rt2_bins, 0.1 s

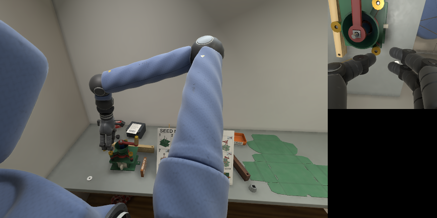R 564 164 211, 0 9 -100, -99 -13 -1, 23, tips 0 -23 177, 15 22 178, -15 22 178. Base. Camera 10 -239 798, 84 16 -51, 19 -98 -1

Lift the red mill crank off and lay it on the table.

0 138 114 136 129 128 128 217 128 128 128 128 128 128 128 128 128 128 128 128
